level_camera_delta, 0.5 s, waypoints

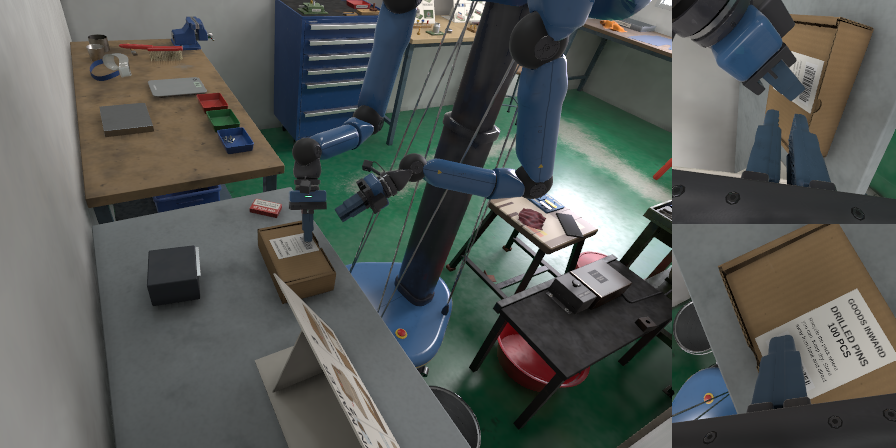R 5 731 811, 10 81 -58, -99 0 -16, 0. L 90 667 843, -79 50 -35, 46 87 20, 12. Base. Camera 1621, 7 64 77, 99 -11 0

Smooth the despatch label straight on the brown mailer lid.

R489434568500500500539 L527472459500500500557 B500500500
